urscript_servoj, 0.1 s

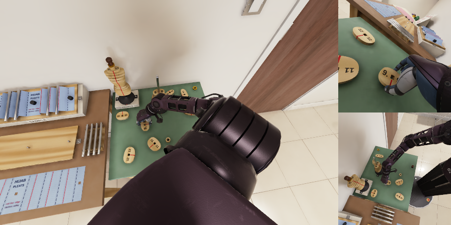R joints 7 43 -31 87 68 -44 -38, 403 -203 32, -7 5 -100, 69 72 -1, 26, tips 13 13 104, 13 66 105, 5 37 55, -8 34 50, -18 33 45. Torso joints 766. Base. Head -49 61. Camera 94 -53 730, 32 -37 -87, -76 -65 0
servoj([0.1155, 0.7425, -0.5414, 1.5225, 1.1875, -0.7729, -0.6580])
rq_move(172)
set_thumb([0.013, 0.013, 0.104])
set_index([0.013, 0.066, 0.105])
set_middle([0.005, 0.037, 0.055])
set_ring([-0.008, 0.034, 0.050])
set_little([-0.018, 0.033, 0.045])
set_torso([0.766])
set_base([0.000, 0.000, 0.0000])
set_head([-0.8584, 1.0578])

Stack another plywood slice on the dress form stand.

servoj([-0.0286, 0.6810, -0.4087, 1.6372, 0.8493, -0.7313, -0.2355])
rq_move(219)
set_thumb([0.014, 0.029, 0.101])
set_index([0.014, 0.050, 0.103])
set_middle([0.005, 0.037, 0.054])
set_ring([-0.009, 0.034, 0.049])
set_little([-0.017, 0.033, 0.044])
set_base([0.000, 0.000, -0.0002])
set_head([-0.8567, 1.0581])
